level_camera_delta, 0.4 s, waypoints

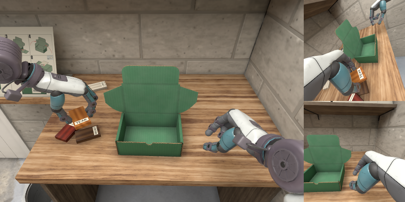R 158 435 346, -47 83 30, 33 -15 93, 11, tips 21 36 153, 23 80 155, 9 54 93. L -238 437 446, -1 100 1, -84 0 -54, 45, tips 22 -27 153, 30 -92 154, 6 -93 155. Base. Camera 1379, -1 65 76, 100 1 0

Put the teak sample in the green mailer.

R500501500500500500500t500500500i500500500m500501499 L658495447499542500486t501484497i500511498m500506499 B500500500
